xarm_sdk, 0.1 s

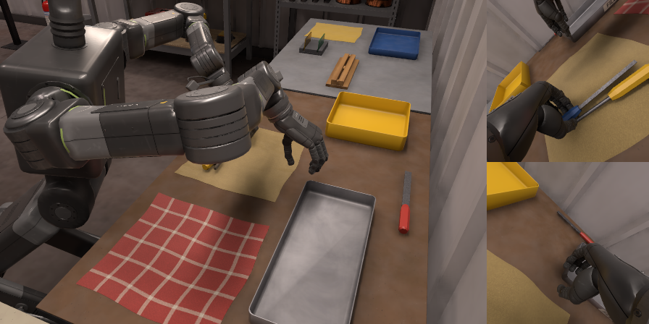R 538 -71 71, 0 -1 -100, 96 -29 1, 35, tips 15 22 124, 21 71 126, 4 72 125, -12 73 122, -27 74 109. L 397 130 20, 2 -1 -100, -85 52 -2, 16, tips 15 -30 124, 21 -62 126, 4 -60 125, -12 -58 122, -28 -57 109. Base. Camera 373 -801 607, 3 81 -59, 100 -4 0
right.set_servo_cartesian([538.2, -71.3, 70.7, 179.7, 0.4, 73.1])
right.set_gripper_position(310)
right.move_thumb(14.9, 21.7, 124.3)
right.move_index(21.3, 71.3, 125.8)
right.move_middle(4.2, 72.0, 125.2)
right.move_ring(-12.2, 72.6, 121.9)
right.move_little(-27.3, 74.4, 109.2)
left.set_servo_cartesian([397.2, 129.6, 20.2, -179.0, 0.2, -121.4])
left.set_gripper_position(139)
left.move_thumb(15.0, -30.1, 124.2)
left.move_index(20.5, -61.6, 125.7)
left.move_middle(4.5, -60.1, 124.8)
left.move_ring(-12.2, -57.8, 121.9)
left.move_little(-27.9, -56.9, 109.2)
base.move(0.0, 0.0, 0.0)

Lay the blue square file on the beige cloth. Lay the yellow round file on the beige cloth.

right.set_servo_cartesian([588.0, -97.5, 72.8, 179.4, 0.2, 73.1])
right.move_thumb(15.1, 22.1, 124.3)
right.move_index(21.3, 71.3, 125.7)
right.move_middle(4.2, 72.1, 125.1)
right.move_ring(-12.2, 71.9, 121.8)
right.move_little(-27.2, 74.6, 109.2)
left.set_servo_cartesian([396.9, 130.2, 17.2, -179.1, 0.2, -121.4])
left.set_gripper_position(13)
left.move_thumb(15.0, -34.1, 123.2)
left.move_index(20.5, -58.6, 124.7)
left.move_middle(4.5, -59.1, 124.8)
left.move_ring(-12.2, -56.8, 121.9)
left.move_little(-27.9, -56.8, 109.3)
base.move(0.2, 0.0, 0.0)
